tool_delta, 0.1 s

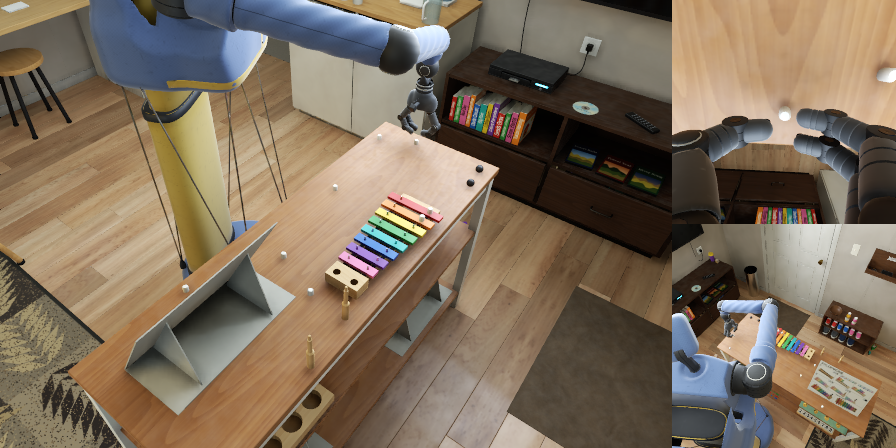R 311 1082 1599, 0 100 -1, -79 1 61, 23, tips 0 -23 159, 15 22 160, -15 22 160. Base. Camera 1131, 0 70 72, 100 -1 0

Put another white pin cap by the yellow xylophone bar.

R500499504500500500501t500500500i500500500m500500500
